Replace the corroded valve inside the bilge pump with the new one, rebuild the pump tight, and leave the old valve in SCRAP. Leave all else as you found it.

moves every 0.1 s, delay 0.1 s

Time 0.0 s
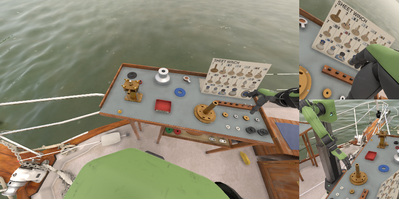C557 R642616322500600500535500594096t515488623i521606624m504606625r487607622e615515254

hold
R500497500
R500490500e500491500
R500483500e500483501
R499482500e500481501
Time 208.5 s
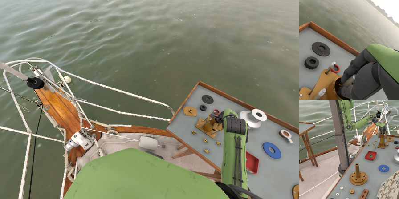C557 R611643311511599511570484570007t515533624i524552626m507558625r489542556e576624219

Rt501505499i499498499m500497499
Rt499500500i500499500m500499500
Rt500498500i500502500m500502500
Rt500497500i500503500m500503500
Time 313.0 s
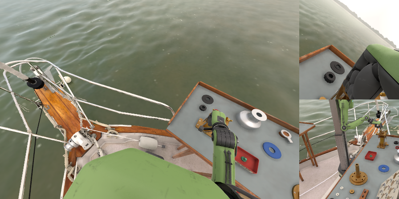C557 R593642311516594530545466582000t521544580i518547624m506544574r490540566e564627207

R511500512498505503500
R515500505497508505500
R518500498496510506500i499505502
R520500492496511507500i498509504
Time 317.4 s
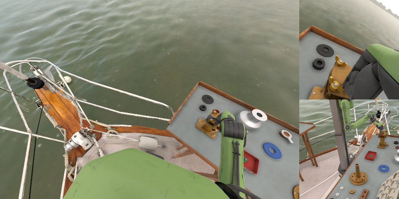C557 R603640308504599517576486564000t521543581i519537620m506544574r490540566e573625215

R507479492499505499500i500499500
R515482486497508498500i498511505
R521484479496510498500i498513506
R523486476496512497500
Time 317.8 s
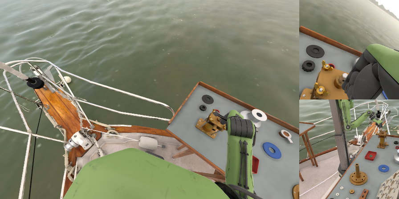C557 R607632304507599514581486557000t521543581i519541622m506544574r490540566e579623217

R521488477496512497500i499505502
R516490481497510498500
R511492487497508499500
R507496493498505499500
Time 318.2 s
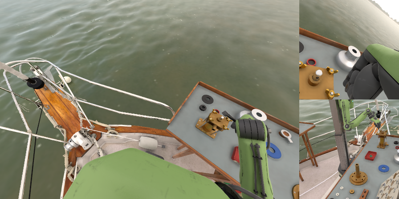C557 R615627295512599508589486544000t521544580i517547624m506544574r490540566e589617214

R504498497
hold
hold
hold
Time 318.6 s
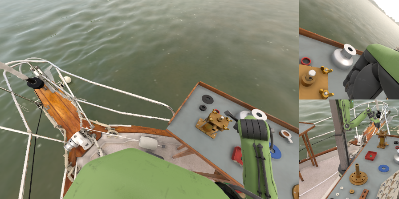C557 R617626293513599506590486541000t521544580i517547624m506544574r490540566e591615213

R499498501500498499500
R499496501501495497500
R499494500502492494500
R499492499502491493500
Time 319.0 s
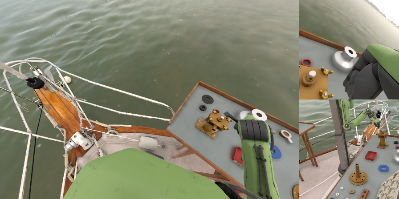C557 R617625293516598507587483545000t521544580i517547624m506544574r490540566e591615212

R499491499502489492500
R499490500502488492500
R499491501501489492500
R499492501501491493500
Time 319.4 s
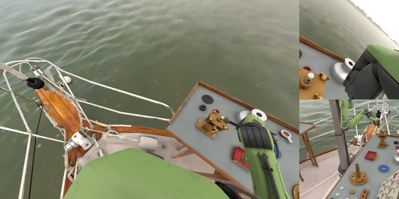C557 R617621293526596513576471558000t521544580i517547624m506544574r490540566e595610205

R499494500501493495500
R499496500501496497500
R499498500500498499500
hold
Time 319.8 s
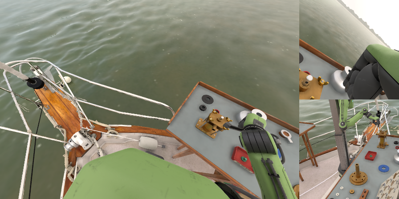C557 R617619294530594517569466564000t521544580i517547624m506544574r490540566e598606200

hold
Ri500501500
Rt499501508i499509503m500500505r500500501
Rt498492530i499528505m499501521r500498513
Rt495468543i500545503m498522542r498512541
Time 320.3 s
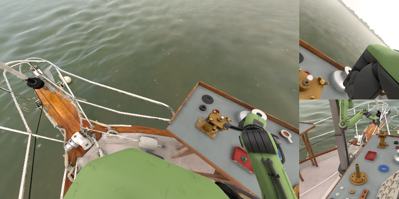C557 R617619294531594517569466564000t521544584i517550625m506543577r490540567e598606200

Rt495449535i502549498m498555545r497544554
Rt496453516i505533496m499554530r497561542
Rt498470500i504520495m500538509r499551516
Rm500519500r501527501
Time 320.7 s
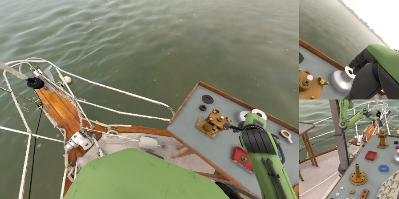C557 R617619294531594517569466564087t515495625i520601626m504594626r487586624e598606200

Rr500514498
Ri500503499
Rr500504499
hold
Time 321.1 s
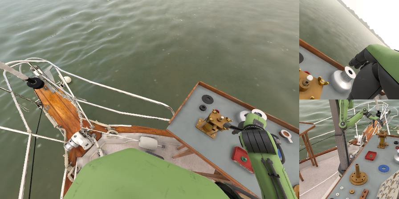C557 R617619294531594517569466564096t515488623i521603625m504606626r487607622e598606200

hold
hold
hold
hold
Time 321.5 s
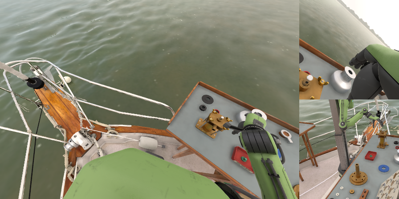C557 R617619294531594517569466564096t515488623i521604625m504606626r488607622e598606200

hold
hold
hold
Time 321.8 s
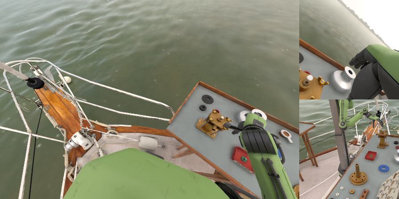C557 R617619294531594517569466564096t515488623i521604625m504606626r488607622e598606200

hold
hold
hold
hold
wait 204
done
